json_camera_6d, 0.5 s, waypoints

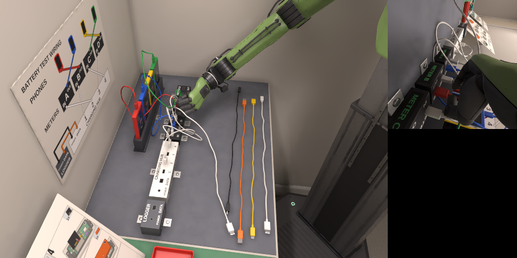R -66 -74 1119, -89 28 36, -6 70 -71, 5, tips 17 33 106, 18 62 108, 6 43 74, -10 40 66. Base. Camera 824, 0 -69 -73
{"arm": {"position": [-0.066, -0.074, 1.119], "rotation": [0.452, 0.658, 0.603, -0.063, 0.698, -0.714], "gripper": 0.005, "thumb": [0.017, 0.033, 0.106], "index": [0.018, 0.062, 0.108], "middle": [0.006, 0.043, 0.074], "ring": [-0.010, 0.040, 0.066]}, "base": [0.000, 0.000, 0.000]}

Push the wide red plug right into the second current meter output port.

{"arm": {"position": [-0.067, -0.074, 1.120], "rotation": [0.451, 0.659, 0.602, -0.065, 0.697, -0.714], "gripper": 0.002, "thumb": [0.017, 0.035, 0.107], "index": [0.018, 0.058, 0.108], "middle": [0.006, 0.044, 0.074], "ring": [-0.010, 0.040, 0.066]}, "base": [0.000, 0.000, -0.001]}
